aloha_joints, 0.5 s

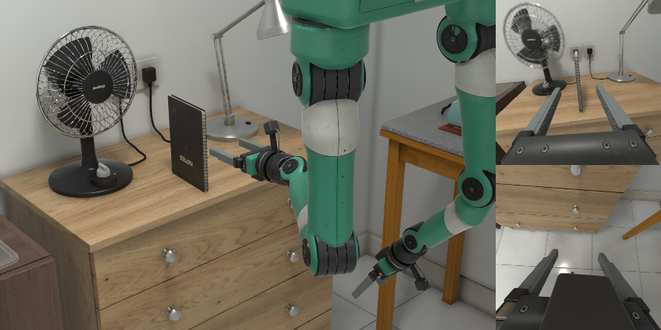R joints 0 -20 65 1 -11 1, 209 -199 548, 57 0 -82, -2 -100 -2, 80. L joints -31 -15 122 127 34 51, 402 86 950, 99 -7 -8, -7 -100 1, 70. Torso joints 237. Camera -823 1084 1613, 69 -60 -41, -66 -75 -1
[-0.539, -0.266, 2.133, 2.209, 0.591, 0.887, 0.87, 0.003, -0.349, 1.143, 0.019, -0.191, 0.010, 1.00, 0.237]

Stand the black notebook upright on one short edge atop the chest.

[-0.550, -0.280, 2.144, 2.188, 0.596, 0.907, 0.87, 0.004, -0.349, 1.143, 0.017, -0.190, 0.011, 1.00, 0.237]
